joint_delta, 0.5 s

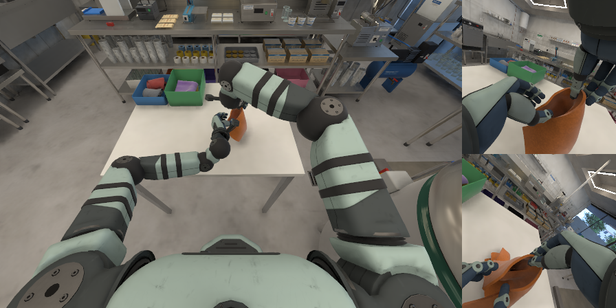R joints 103 0 86 62 85 39 -3, 649 -35 993, 28 -2 -96, 86 -43 26, 0, tips 12 33 106, 18 43 106, 2 43 107, -11 38 102. L joints 67 23 84 100 -45 75 -56, 620 10 951, 74 -56 -37, -63 -78 -8, 24, tips 13 -21 104, 18 -58 105, 3 -58 106, -10 -58 102. Torso joints 689. Base. Head 0 56. Camera 127 1 1410, 56 0 -83, 0 -100 0

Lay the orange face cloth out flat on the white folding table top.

R500500500500500500500501t502523491i499488495m502490495r500500500 L472484545456547467510501t500500500i500500500m500501499r500500500
